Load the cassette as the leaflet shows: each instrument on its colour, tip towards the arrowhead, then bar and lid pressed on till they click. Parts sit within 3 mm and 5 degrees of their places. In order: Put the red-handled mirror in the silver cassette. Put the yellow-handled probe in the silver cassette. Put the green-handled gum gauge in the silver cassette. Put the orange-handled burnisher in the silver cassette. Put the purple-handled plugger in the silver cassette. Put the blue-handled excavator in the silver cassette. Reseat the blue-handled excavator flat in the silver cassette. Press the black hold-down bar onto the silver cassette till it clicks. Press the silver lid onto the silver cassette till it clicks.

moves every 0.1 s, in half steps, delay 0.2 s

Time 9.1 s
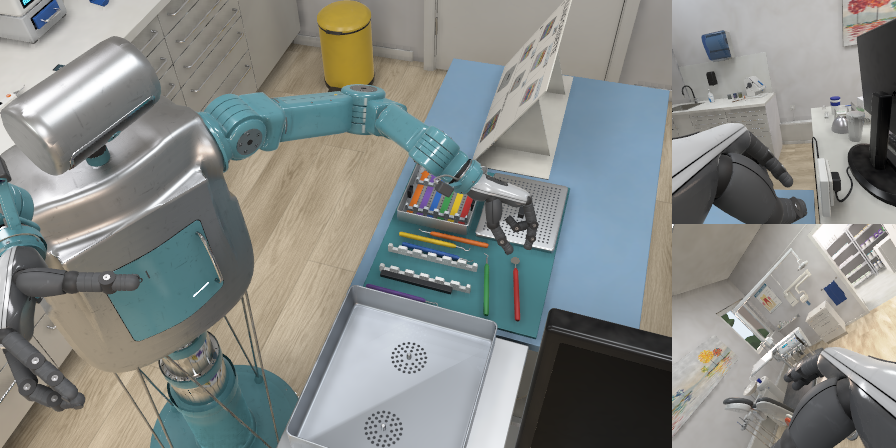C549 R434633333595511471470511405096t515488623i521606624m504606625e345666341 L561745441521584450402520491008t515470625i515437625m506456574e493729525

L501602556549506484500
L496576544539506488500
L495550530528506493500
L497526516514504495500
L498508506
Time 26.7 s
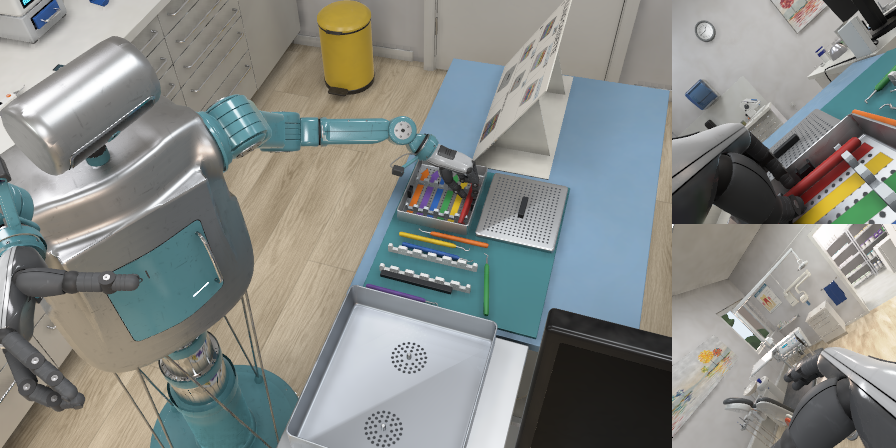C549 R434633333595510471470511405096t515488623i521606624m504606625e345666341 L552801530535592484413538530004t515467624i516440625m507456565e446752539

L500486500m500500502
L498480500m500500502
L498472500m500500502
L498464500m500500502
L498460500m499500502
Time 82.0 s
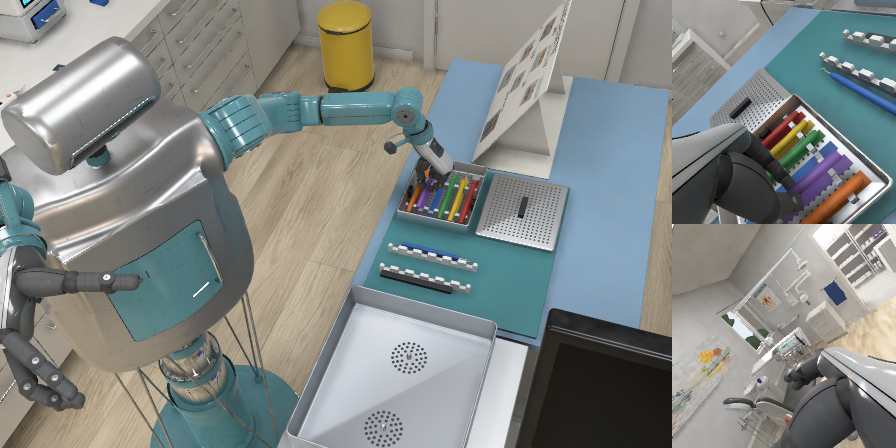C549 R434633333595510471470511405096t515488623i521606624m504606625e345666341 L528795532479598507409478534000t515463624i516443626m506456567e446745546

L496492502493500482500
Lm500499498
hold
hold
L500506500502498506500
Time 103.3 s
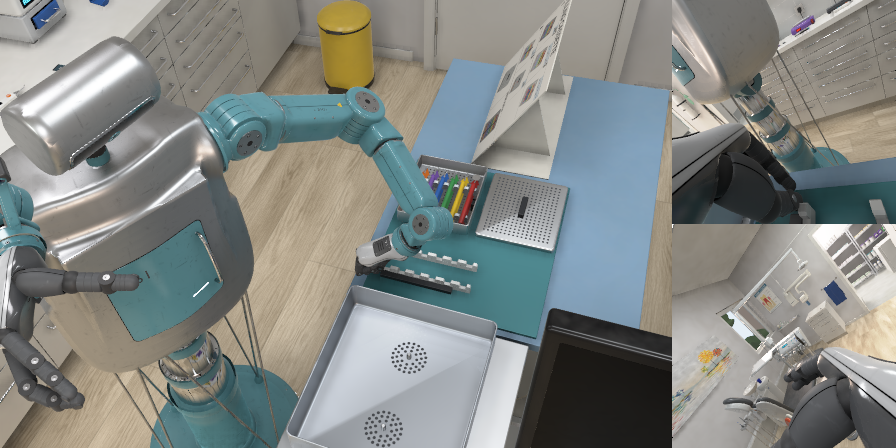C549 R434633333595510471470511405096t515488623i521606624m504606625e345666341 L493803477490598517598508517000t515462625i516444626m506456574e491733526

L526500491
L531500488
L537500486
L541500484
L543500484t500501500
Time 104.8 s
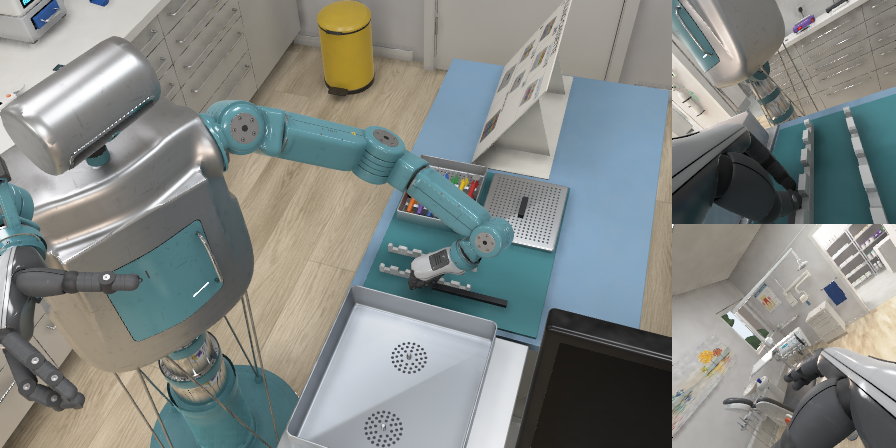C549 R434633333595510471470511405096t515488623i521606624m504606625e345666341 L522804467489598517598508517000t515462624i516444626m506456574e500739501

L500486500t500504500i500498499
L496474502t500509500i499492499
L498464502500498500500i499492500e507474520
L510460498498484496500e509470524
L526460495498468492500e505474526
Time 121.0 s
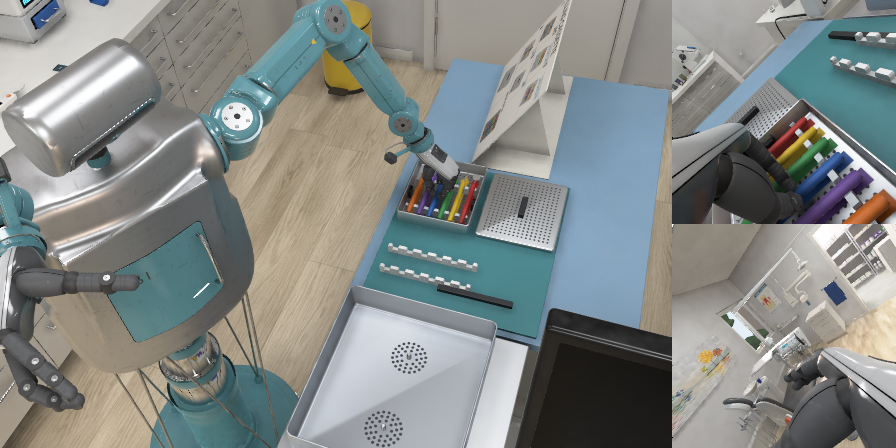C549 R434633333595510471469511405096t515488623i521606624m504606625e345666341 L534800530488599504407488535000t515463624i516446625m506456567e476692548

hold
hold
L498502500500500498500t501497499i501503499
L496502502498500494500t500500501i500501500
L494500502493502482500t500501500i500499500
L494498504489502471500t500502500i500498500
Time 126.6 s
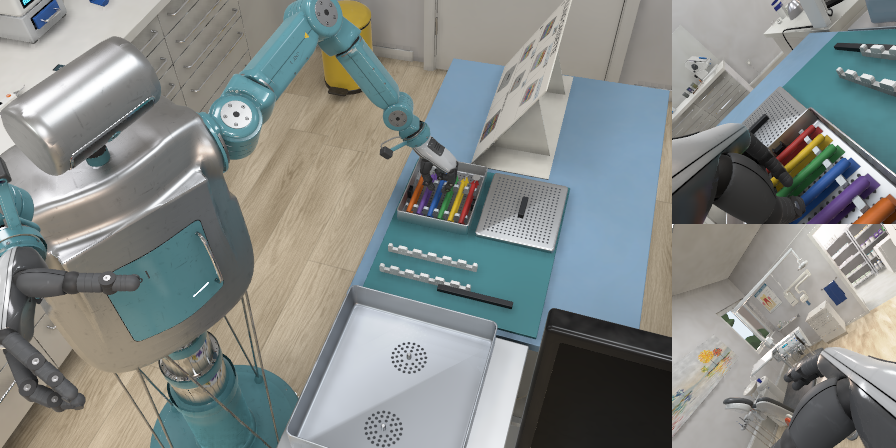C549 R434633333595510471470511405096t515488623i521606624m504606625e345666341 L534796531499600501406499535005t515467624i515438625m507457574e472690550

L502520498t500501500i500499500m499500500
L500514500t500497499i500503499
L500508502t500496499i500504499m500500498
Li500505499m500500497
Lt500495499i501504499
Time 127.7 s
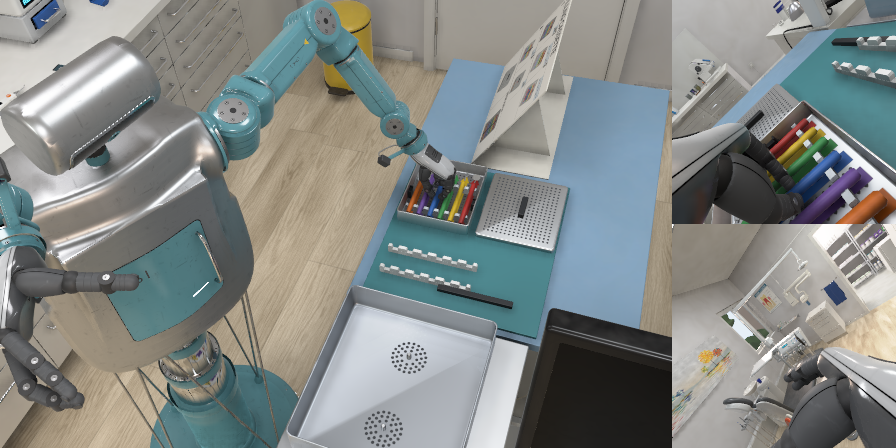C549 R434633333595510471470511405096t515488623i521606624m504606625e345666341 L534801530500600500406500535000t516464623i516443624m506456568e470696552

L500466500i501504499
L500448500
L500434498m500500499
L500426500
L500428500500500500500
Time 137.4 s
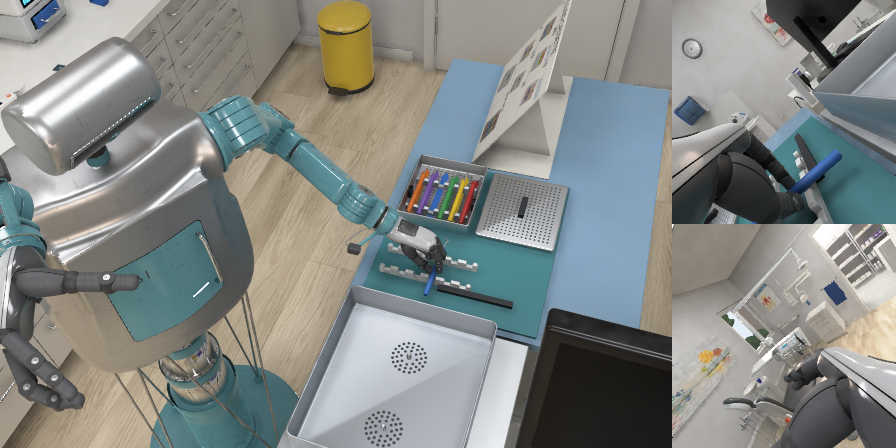C549 R434633333595510471470511405096t515488623i521606624m504606625e345666341 L527799474536592486414539533000t515464625i517443626m507456569e440751542

L508440546517498527500e566408547
L511450564519500529500m500500497e540426532
L512462582515500519500e489462521
L513472597510500507500e455488512
L513486607508498502500m500499498e440504507
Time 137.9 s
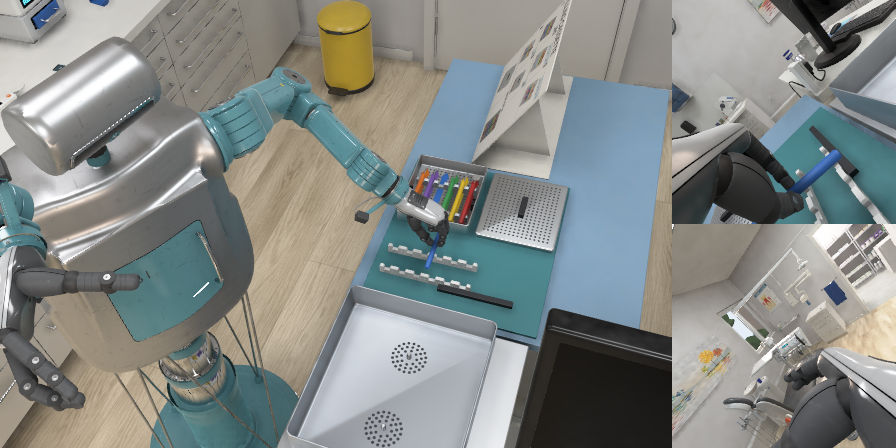C549 R434633333595510471470511405096t515488623i521606624m504606625e345666341 L528786484519598497408519535000t515463624i516443626m507456565e451733551

L513496609506498502500e444512501
L513508607e454518494
L513516603502500504500e467522490
L513526591498500510500e491522488
L512532576495500516500e513524487
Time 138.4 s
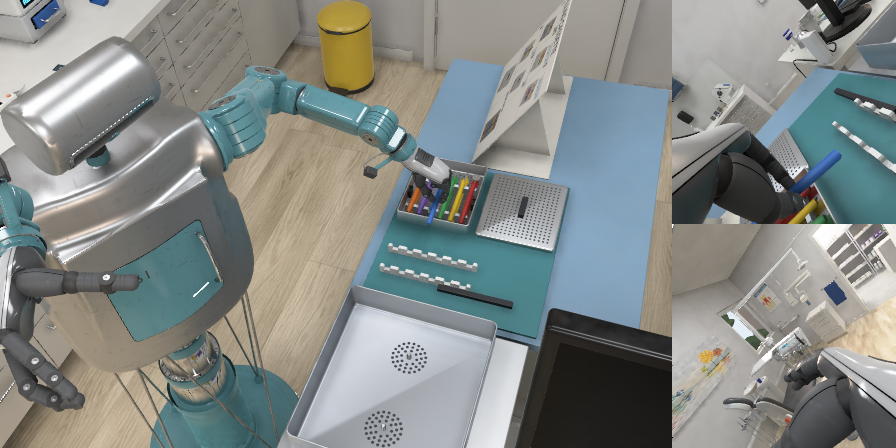C549 R434633333595510471470511405096t515488623i521606624m504606625e345666341 L532783512515599503407513535000t515463624i516443626m507455562e438734553

L509538552495500518500e521528485
L505536530497500516500e523528483
L503524512e513518487
hold
hold
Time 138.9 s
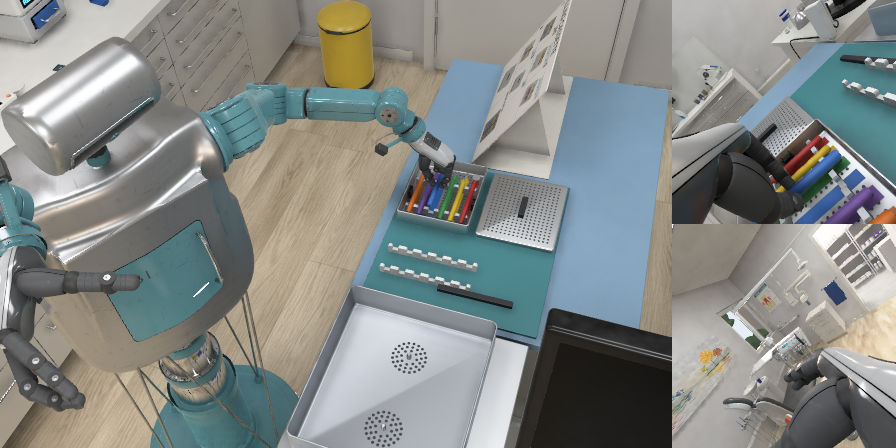C549 R434633333595511471470511405096t515488623i521606624m504606625e345666341 L534791530501600499406502535000t515463624i516443626m507455562e440740549

hold
L498518502498498496500
L494536502498498490500
L496536500498498492500
L498526500
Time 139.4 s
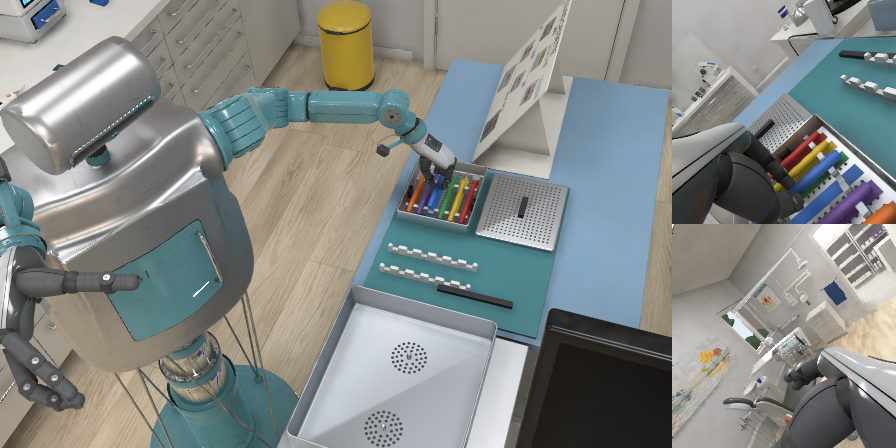C549 R434633333595510471470511405096t515488623i521606624m504606625e345666341 L534794530502600499406502534000t515463624i516443626m507455562e440742548

L500518500
L500512500
L500506500
L500504500
hold
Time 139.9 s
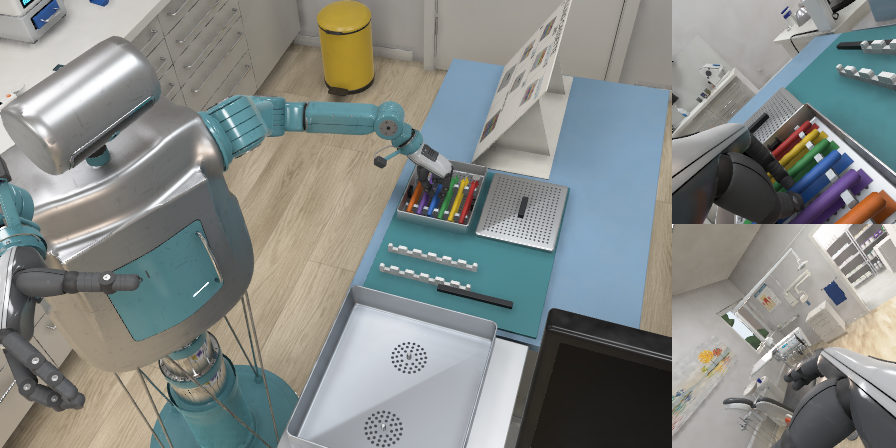C549 R434633333595510471470511405096t515488623i521606624m504606625e345666341 L533800530505600498406505533000t515463624i516443626m507455562e438746546

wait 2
Lt501494498i501506498
Lt500499500i500501500
Lt500501500i500499500
Lt500502500i500498500
hold
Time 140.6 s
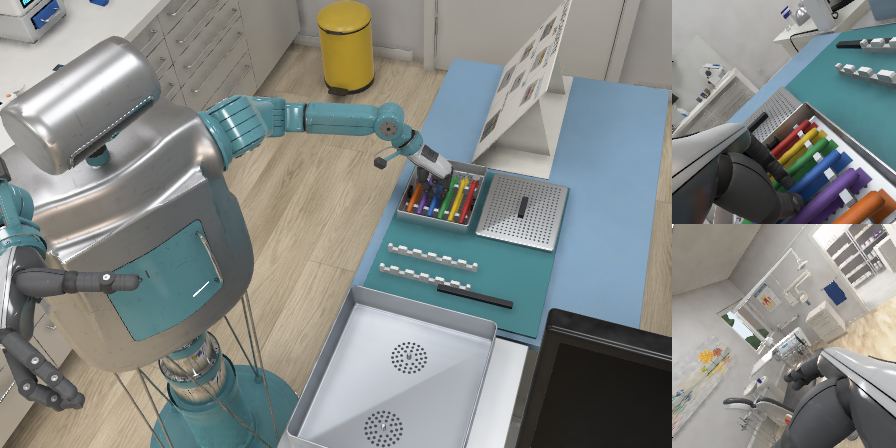C549 R434633333595510471470511405096t515488623i521606624m504606625e345666341 L533801530505600498406505533000t515464625i516442626m507455562e438746545

hold
L500498500
L500496500t500502500
L500490500
L500482500t500502500
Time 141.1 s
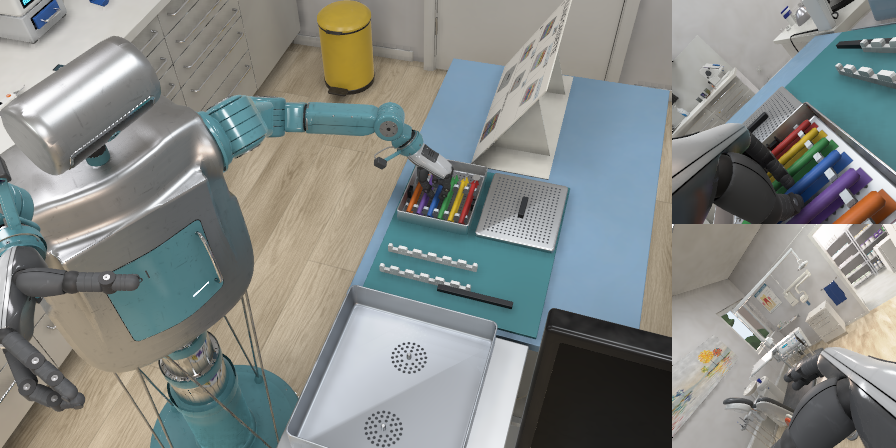C549 R434633333595510471470511405096t515488623i521606624m504606625e345666341 L533801530505600498406505533002t515465624i516440626m507455562e438746545

L500468500t500506501i499496500m500500502
L500452500t500504500m500503504
L500456500m500500505
L500478500i500499500m500502505
Lm499500506
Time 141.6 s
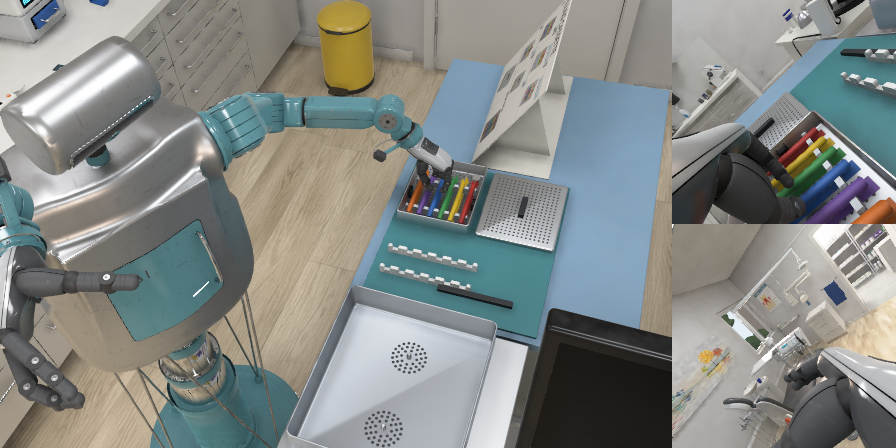C549 R434633333595510471470511405096t515488623i521606624m504606625e345666341 L533794530505600498406505533008t515469625i515438626m507456564e438743547

L500500500
Lm499499504
L494502502500502502500t500505500i500495499m500500502
L486508507502504508500t500508500i500492499m500500502
L484514509504502510500i500493500m500500502
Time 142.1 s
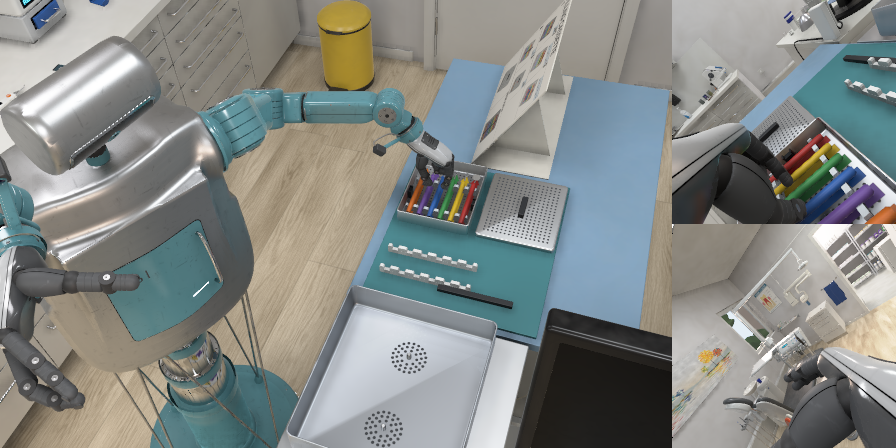C549 R434633333595510471470511405096t515488623i521606624m504606625e345666341 L533791530505600498406505533008t515470624i515436626m506457572e438742548

L490520504
L498524500
L500526498
L500524500
L500522500
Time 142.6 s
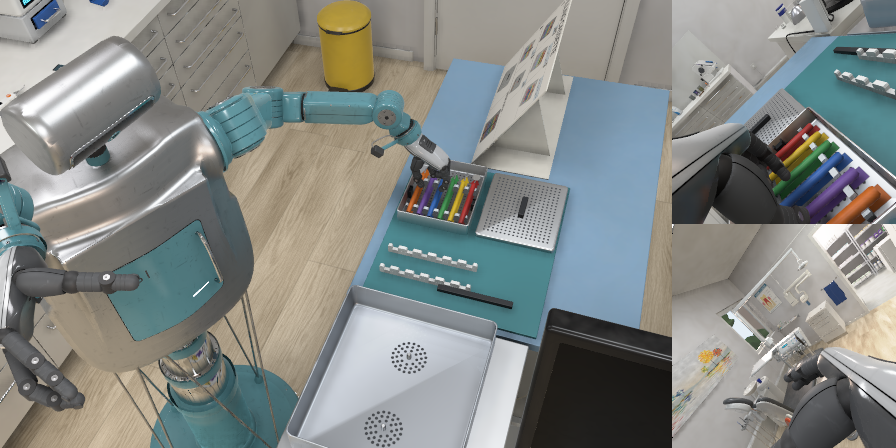C549 R434633333595510471470511405096t515488623i521606624m504606625e345666341 L531795531500600500406500535020t515478624i515429626m506457574e438742548

L500516500
L500510500
L500506500
hold
hold
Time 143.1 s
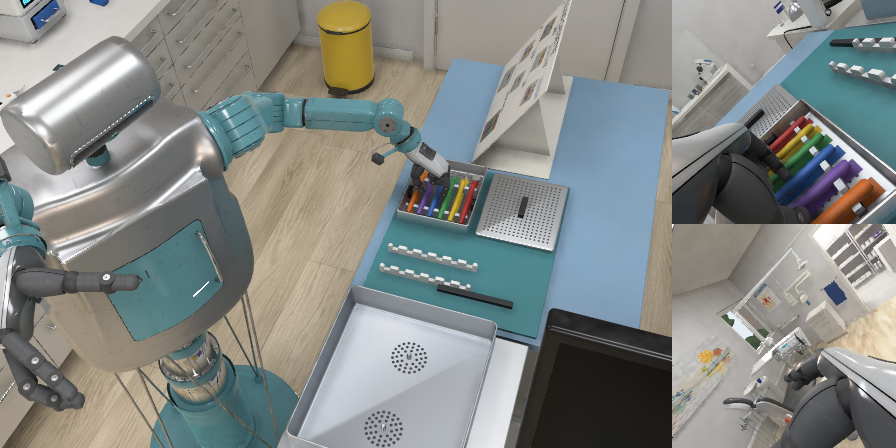C549 R434633333595510471470511405096t515488623i521606624m504606625e345666341 L531800531500600500406500535020t515478624i515429626m506457574e438744547

hold
hold
L500502500t500497500i499503500
Lt500495500i499505500
Li500506500
Lt500499500i500503499
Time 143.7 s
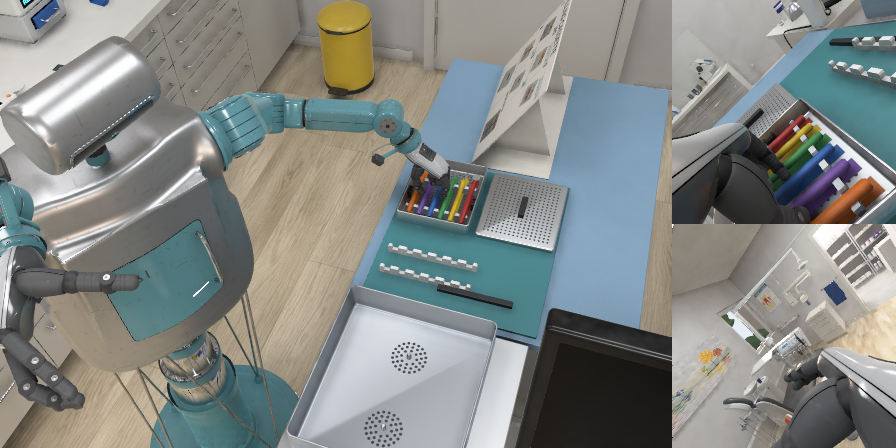C549 R434633333595510471470511405096t515488623i521606624m504606625e345666341 L531801531500600500406500535019t515477624i515429626m506457574e438744547

Lt500495499i501506498m500500498
Lt501494499i501507498m500500497
Lt501493499i501507499m500500497
L500500500i501507499m500500497
Lm500500497
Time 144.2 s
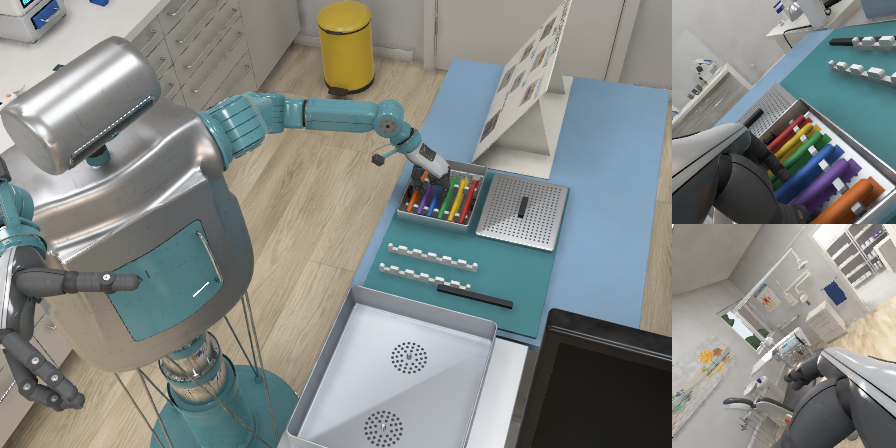C549 R434633333595510471470511405096t515488623i521606624m504606625e345666341 L531801531500600500406500535017t515476624i515431625m506457572e438744547

Lm500500497
Lm500500497
Lm500500497
Lm500500497
Lm500499498
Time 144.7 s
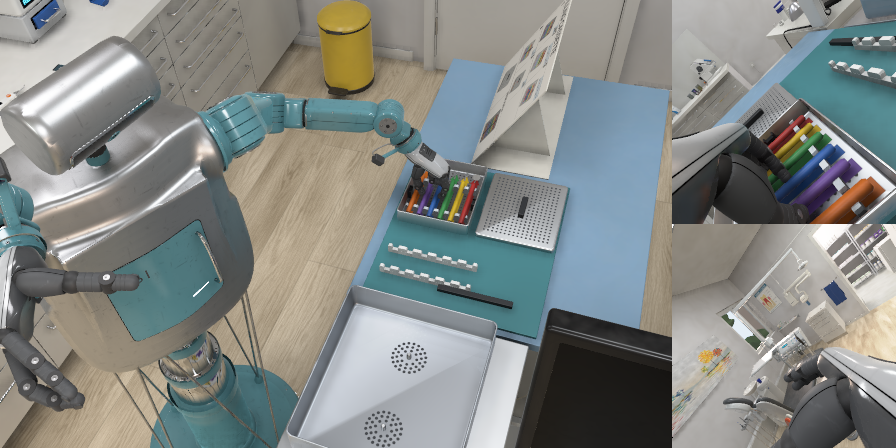C549 R434633333595510471470511405096t515488623i521606624m504606625e345666341 L531801531500600500406500535017t515475625i515431625m506457568e438744547

Lm500499498
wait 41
L500500500
L500498500
L500496500
hold
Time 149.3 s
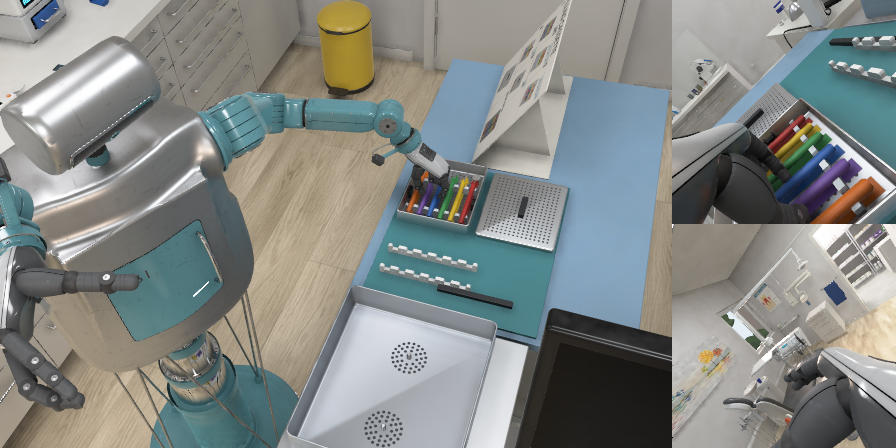C549 R434633333595510471470511405096t515488623i521606624m504606625e345666341 L531801531500600500406500535017t515475625i515431625m506456564e438744547

hold
L500500500t500492498
Li500507499
hold
Li501507499
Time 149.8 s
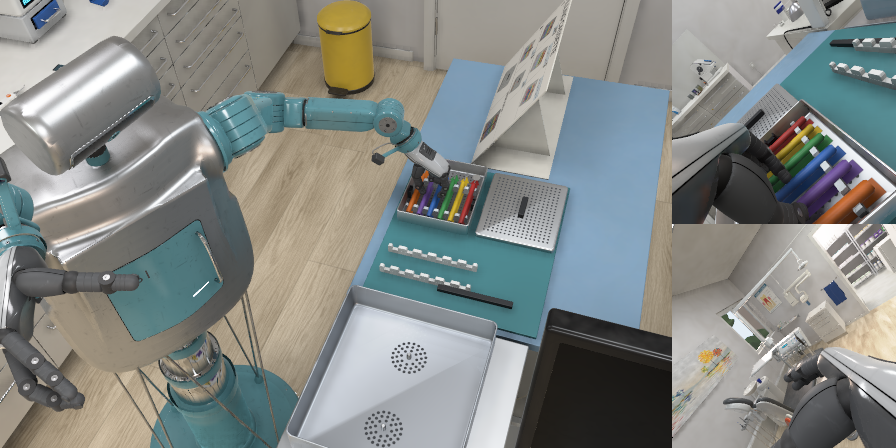C549 R434633333595510471470511405096t515488623i521606624m504606625e345666341 L531800531500600500406500535015t515474624i515432625m506456564e438744547

Lt500495499
hold
hold
Li501506498
hold
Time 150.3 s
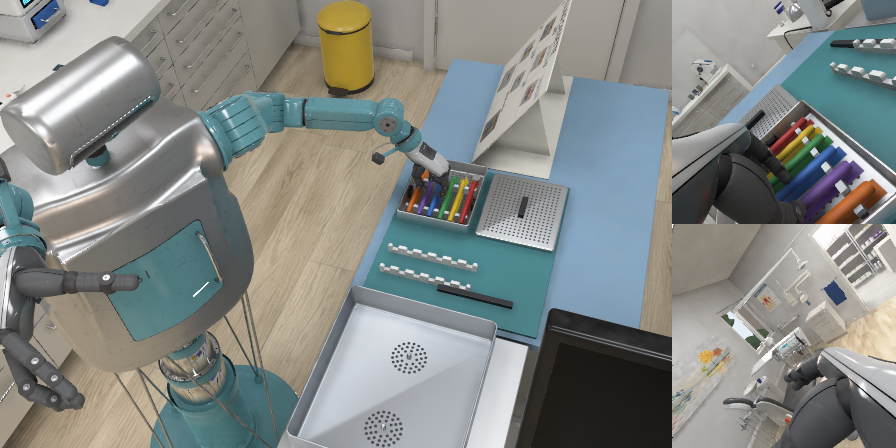C549 R434633333595510471470511405096t515488623i521606624m504606625e345666341 L531799531500600500406500535012t515471624i515433626m506456564e438743547

Lt501497499
hold
hold
hold
Lt500497500
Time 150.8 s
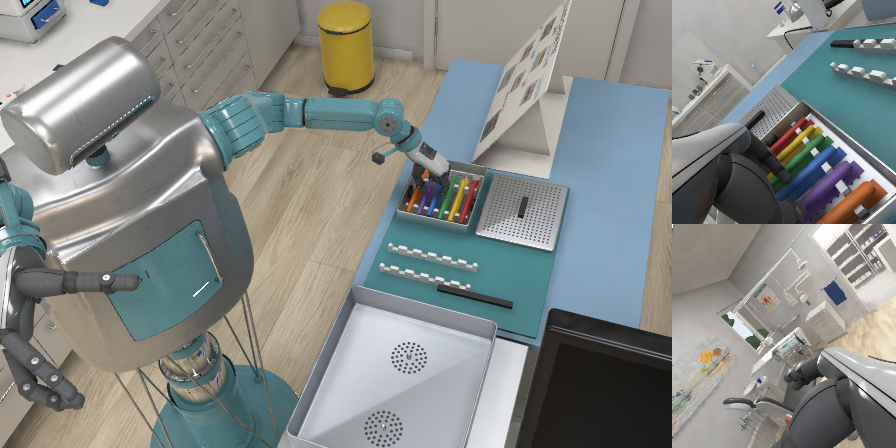C549 R434633333595510471470511405096t515488623i521606624m504606625e345666341 L531799531501600500406500535011t515471623i516434625m506456564e438743547

hold
hold
hold
hold
hold
hold
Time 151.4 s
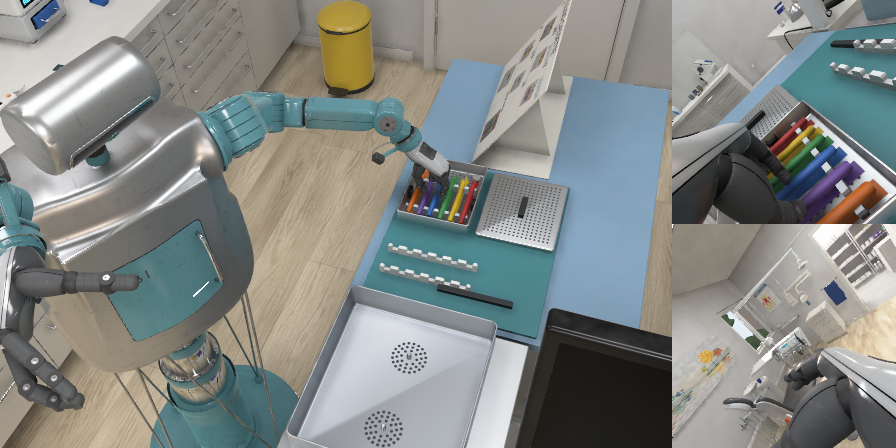C549 R434633333595510471470511405096t515488623i521606624m504606625e345666341 L531799531501600500406500535011t515471624i516434625m506456564e438743547

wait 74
L498506500
L498508500
hold
hold
hold
hold
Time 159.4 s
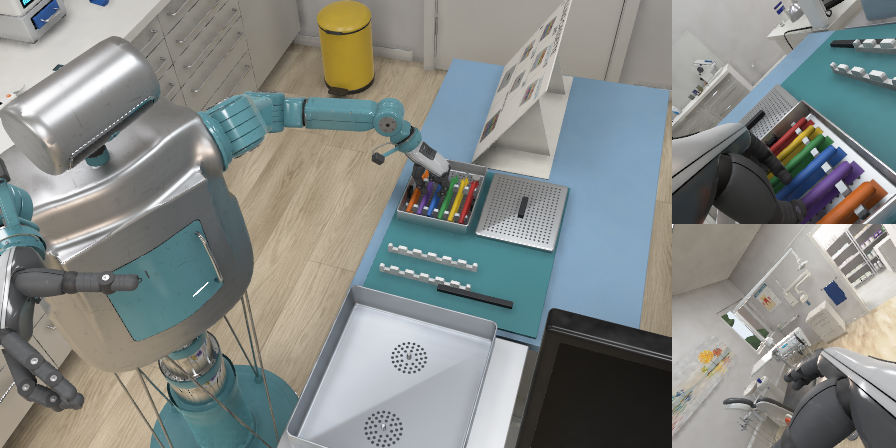C549 R434633333595510471470511405096t515488623i521606624m504606625e345666341 L531799531501600500406501535011t515471624i516434625m506456564e438744547

hold
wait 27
L498502502
L498498502t500499500i500503500m500500502
L498496500t500502500i500499500m500501507
L498492500t500504501i500497501m500501505
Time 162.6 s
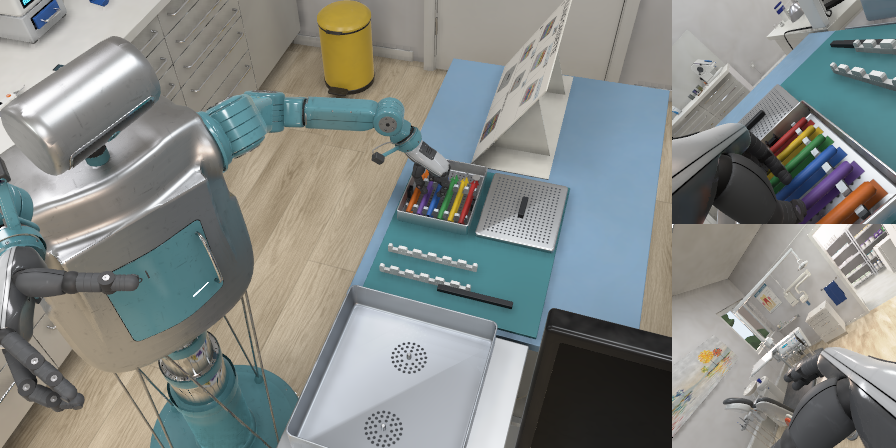C549 R434633333595510471470511405096t515488623i521606624m504606625e345666341 L531799531500600500406500535010t515470624i516434625m506456564e438743547

L500490500m500500504
L502490500m500500502
Lt500502500m500500502
Lt500501500m500500502
Lm500500502
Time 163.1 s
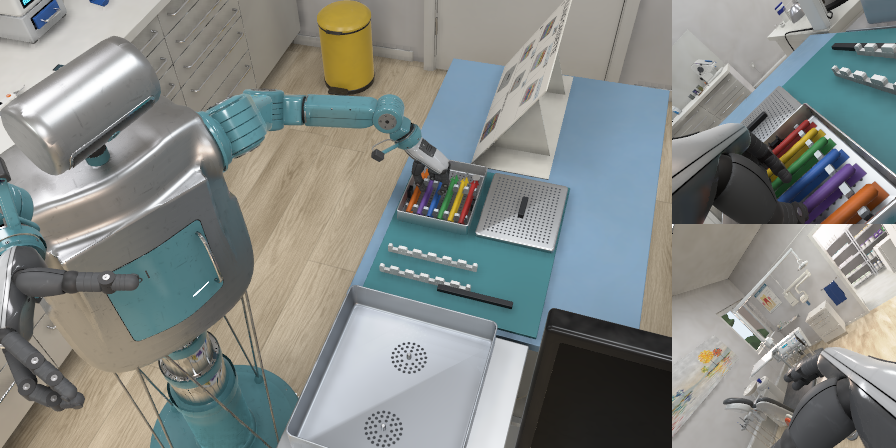C549 R434633333595510471470511405096t515488623i521606624m504606625e345666341 L531797531500600500406500535015t515474625i516431626m506457570e438743548

Lm500500502
Lt500497500i499504500m500500503
L510500496498498494500t500494500i499506500
L518498491496498490500i500507500
L512502493t500495500i501506500
L504504498t500498500i500503500
L500508500500498498500t501496499i501506498m500499499
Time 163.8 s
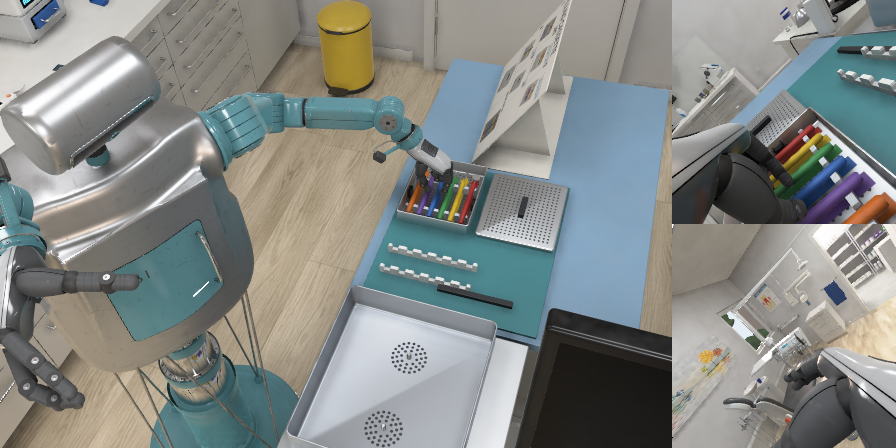C549 R434633333595510471470511405096t515488623i521606624m504606625e345666341 L533797530504600498406505534008t515470625i515437626m506457574e438744547

L500510500t500498500i500501500m500499500
L500512500500500500500t500498500
L500514500
L500512500
L500508500
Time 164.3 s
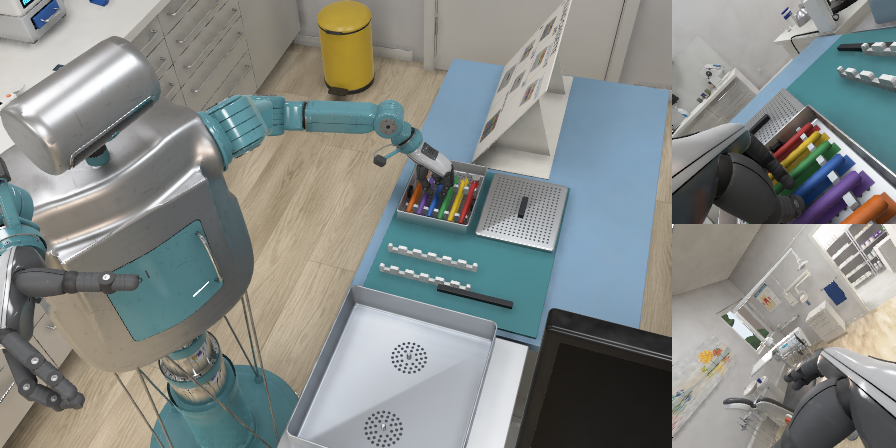C549 R434633333595510471470511405096t515488623i521606624m504606625e345666341 L533799530505600498406505534003t515466624i516440626m506456574e438745546

hold
Li500500499
hold
hold
L500498500t500502500
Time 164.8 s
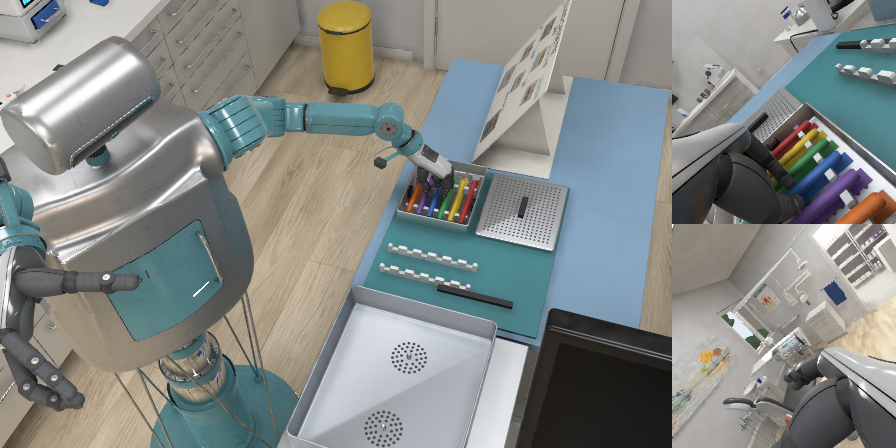C549 R434633333595510471470511405096t515488623i521606624m504606625e345666341 L533801530505600498406505534002t515465624i516441625m506456574e438746545

L500494500
L500486500
L500478500t499502501
L500468500t500500501
L500466500t500499500
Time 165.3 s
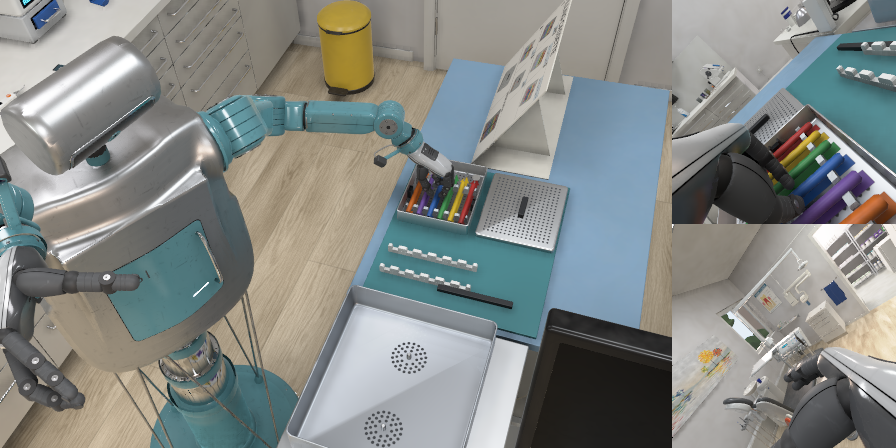C549 R434633333595510471470511405096t515488623i521606624m504606625e345666341 L533799530505600498406505534003t515466624i516441625m506456575e438745546

L500478500
hold
hold
hold
L512500495498502496500t500507500i499493500
L522502493498504492500t500511500i499489500
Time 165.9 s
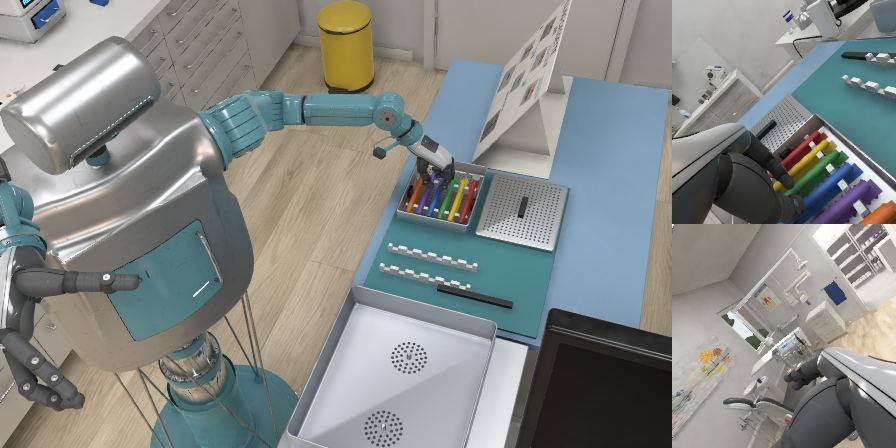C549 R434633333595510471470511405096t515488623i521606624m504606625e345666341 L533793530505600498406505534003t515466624i516441625m506456575e438743547

L516506495
L506512498
L500514500
L500516500
L500518500
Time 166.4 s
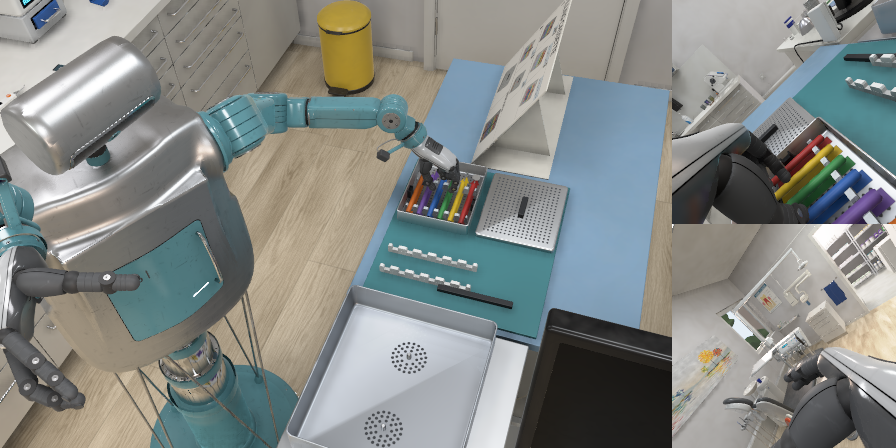C549 R434633333595510471470511405096t515488623i521606624m504606625e345666341 L537795529508600497407509535018t515476624i515431625m506456575e440744546

L500518500
L500516500
L500512500
L500508500
L500506500
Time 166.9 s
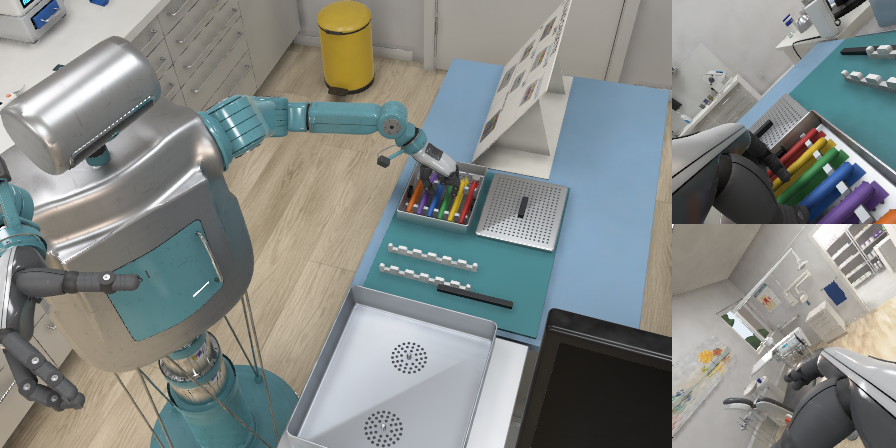C549 R434633333595510471470511405096t515488623i521606624m504606625e345666341 L537799529508600497407509535019t515477624i515430625m506456575e440746545

hold
hold
L500498500
L500494500
L500486500t500499500
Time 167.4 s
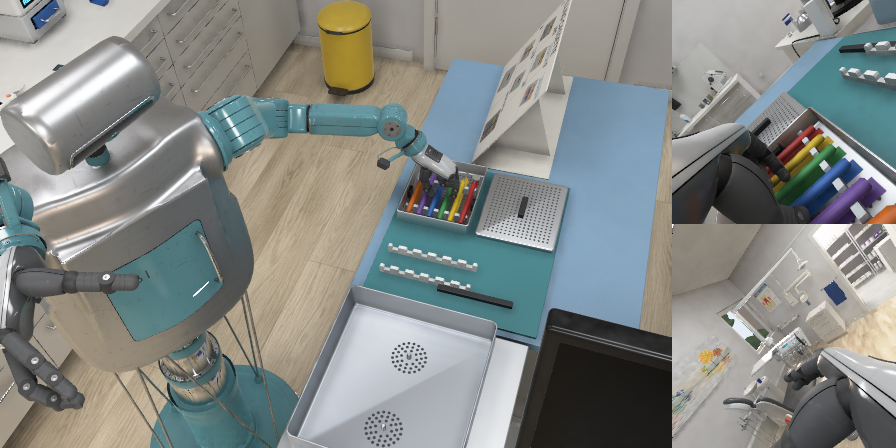C549 R434633333595510471470511405096t515488623i521606624m504606625e345666341 L536800529508600497407509535019t515477624i515430625m506456575e440746545

L500476500
L500464500
L500460500
L500472500
hold
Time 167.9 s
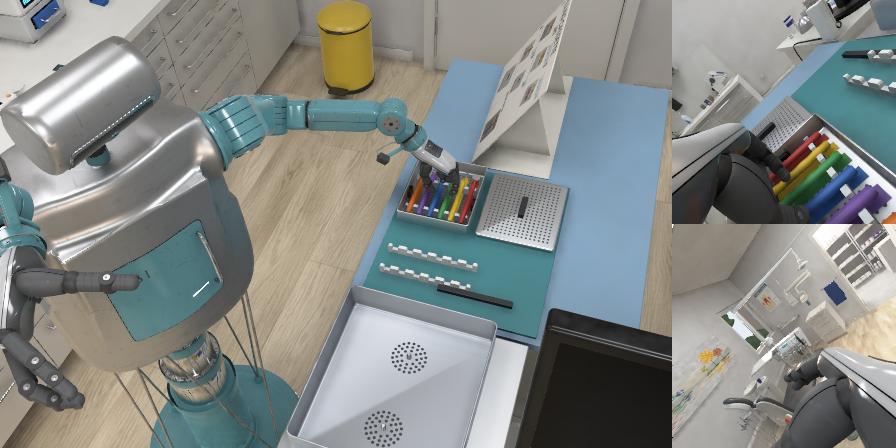C549 R434633333595510471470511405096t515488623i521606624m504606625e345666341 L536795529509600497407509535019t515477624i515430625m506456575e439745546

hold
hold
L500520500
L498536500
L498538500
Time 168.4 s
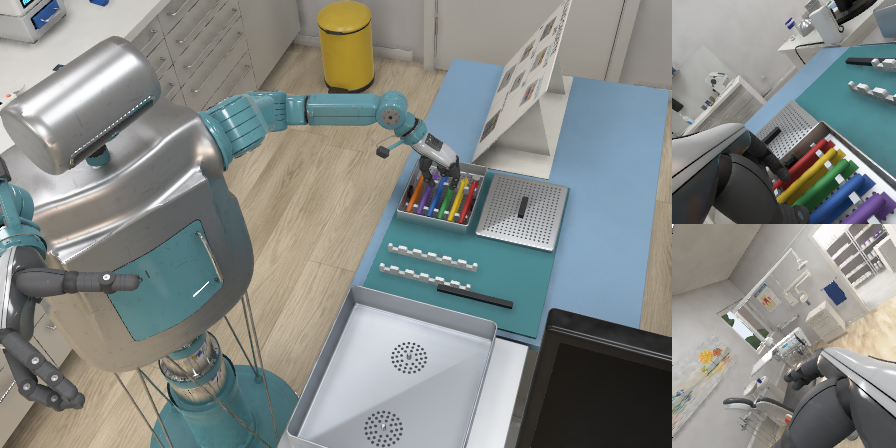C549 R434633333595510471470511405096t515488623i521606624m504606625e345666341 L536792529508600497407509535019t515476624i515430625m506456575e439743547

L500530500
L500520500
L500512500
L502506500
L504502500
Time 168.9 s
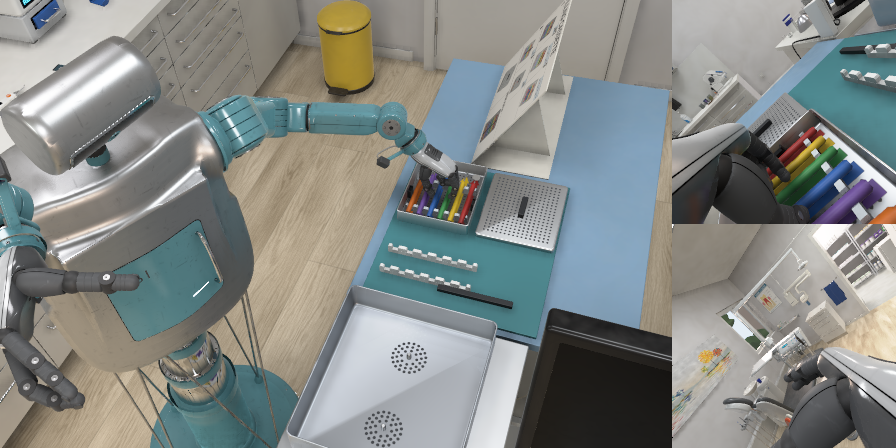C549 R434633333595510471470511405096t515488623i521606624m504606625e345666341 L536800529508600497407509535019t515476624i515430625m506456575e440746545

L504500498
L504498498
Lt500499500
L502498500
hold
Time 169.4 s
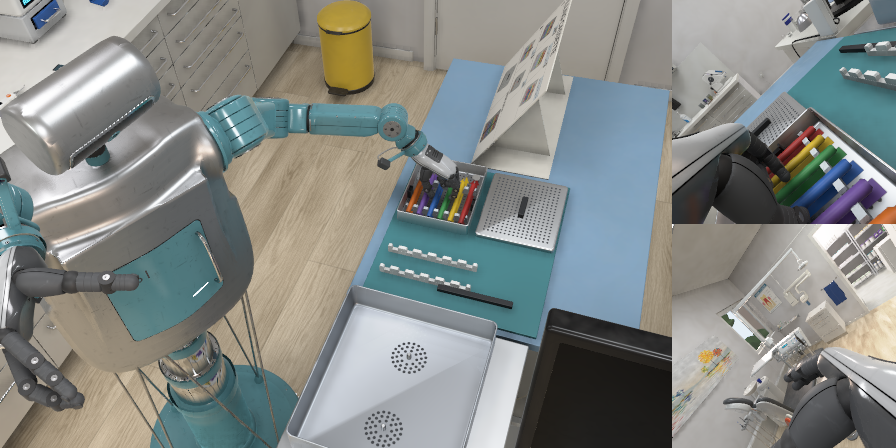C549 R434633333595510471470511405096t515488623i521606624m504606625e345666341 L537800529508600497407509535020t515478625i515430625m506456575e440746545

Lt500497499
hold
hold
L502500500t500496500
L504500498
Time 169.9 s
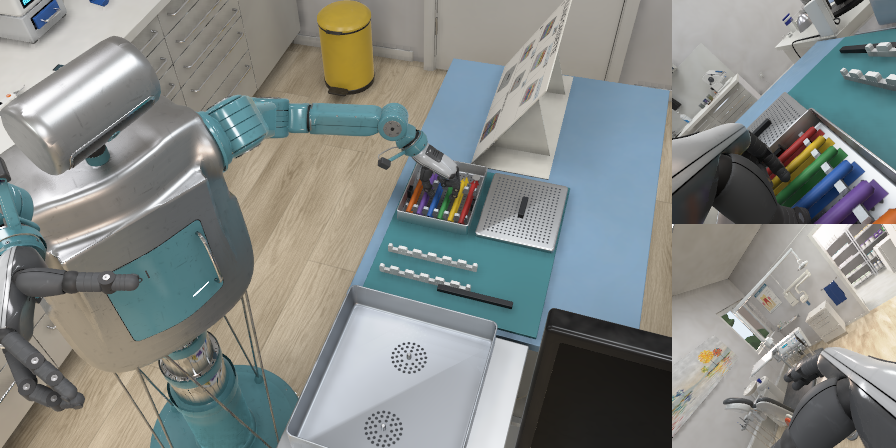C549 R434633333595510471470511405096t515488623i521606624m504606625e345666341 L537800529508600497407509535021t515478624i515430625m506456575e440746545

L506498498
L504496500t501495499
L504496500t501494499
Lt501493499
hold
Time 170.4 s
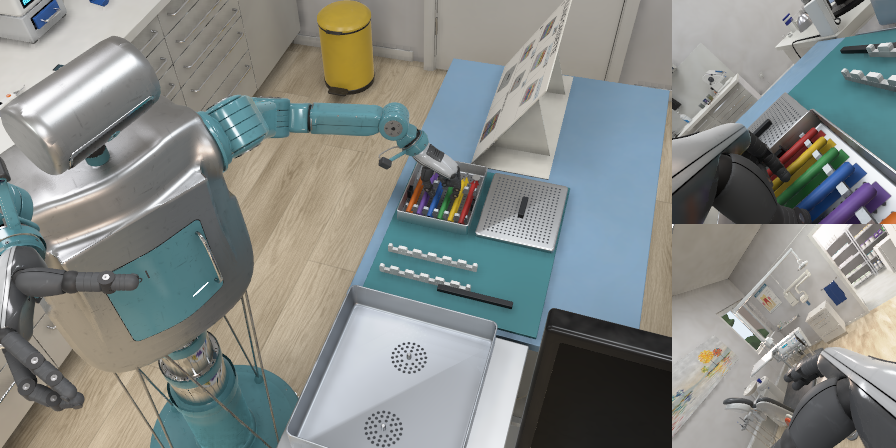C549 R434633333595510471470511405096t515488623i521606624m504606625e345666341 L537800529508600497407509535022t515480625i515430625m506456575e441746545

Lt500493499
L500500498t500492499
L496500500
L490498504
L492490504
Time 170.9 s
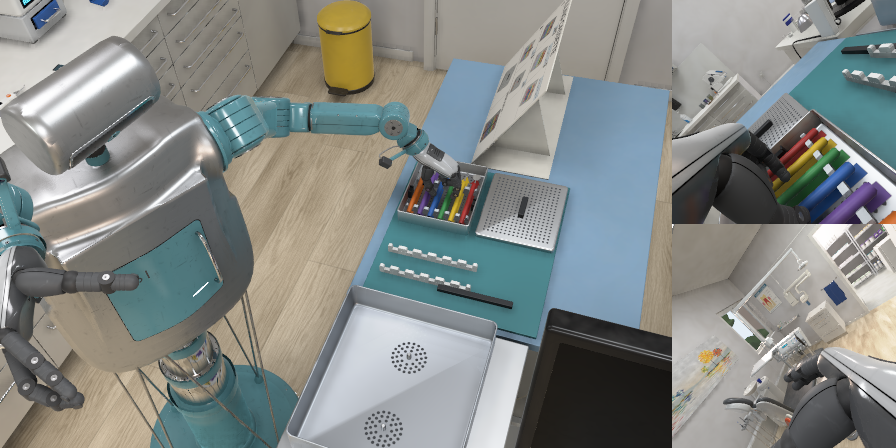C549 R434633333595510471470511405096t515488623i521606624m504606625e345666341 L537799529508600497407509535019t515477624i515430625m506456575e441746545

L494478502t500499500i500501501
L496462500t500503500i500503500
L498454500i500504500
L500468500t500501500i500502499
L500488500t500495499i500504499m500501499
